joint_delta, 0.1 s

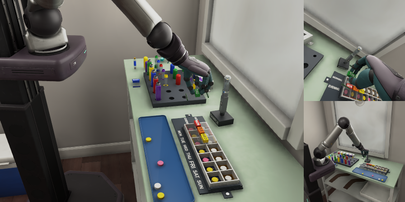R joints 43 44 36 109 31 -6 -62, 582 -73 142, 9 2 -100, 99 11 9, 13, tips 15 32 125, 24 59 126, 6 60 124, -10 42 59, -22 41 53. Torso joints 800. Base. Camera 494 -868 571, -7 86 -51, 100 8 -1

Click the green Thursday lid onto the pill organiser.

R599555519404425628455487t500505499i499498499m500499499r500500501l501499501 B500500500
